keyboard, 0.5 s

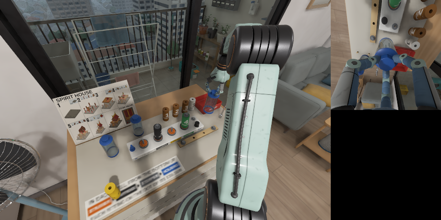R 284 477 622, 0 100 1, -14 -1 99, 32, tips 0 -23 146, 22 13 146, -20 12 146. Base. Camera 749, 0 71 70, 100 0 0

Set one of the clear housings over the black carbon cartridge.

> a98 r68 s47 q55 x15
